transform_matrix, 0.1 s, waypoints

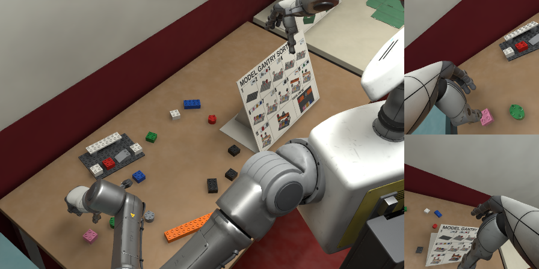R 559 -54 500, 0 0 -100, 100 0 0, 104, tips 9 -10 133, 25 112 135, 7 113 135, -11 113 131. L 420 573 107, 2 -2 -100, -84 -54 -1, 45, tips 14 -20 134, 25 -81 135, 7 -81 135, -11 -44 71. Base. Camera -386 624 1306, 61 -30 -74, -37 -93 7
right matrix: 0.000 1.000 -0.003 0.559 1.000 0.000 -0.002 -0.054 -0.002 -0.003 -1.000 0.500; gripper: 0.104; thumb: 0.009 -0.010 0.133; index: 0.025 0.112 0.135; middle: 0.007 0.113 0.135; ring: -0.011 0.113 0.131
left matrix: 0.544 -0.839 0.021 0.420 -0.839 -0.544 -0.019 0.573 0.027 -0.008 -1.000 0.107; gripper: 0.045; thumb: 0.014 -0.020 0.134; index: 0.025 -0.081 0.135; middle: 0.007 -0.081 0.135; ring: -0.011 -0.044 0.071
base: 0.000 0.000 0.000

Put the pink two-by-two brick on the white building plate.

right matrix: 0.000 1.000 -0.001 0.560 1.000 0.000 -0.001 -0.053 -0.001 -0.001 -1.000 0.500
left matrix: 0.553 -0.833 0.008 0.407 -0.833 -0.553 -0.008 0.578 0.011 -0.002 -1.000 0.089; thumb: 0.013 -0.020 0.134; index: 0.025 -0.082 0.135; ring: -0.011 -0.044 0.072
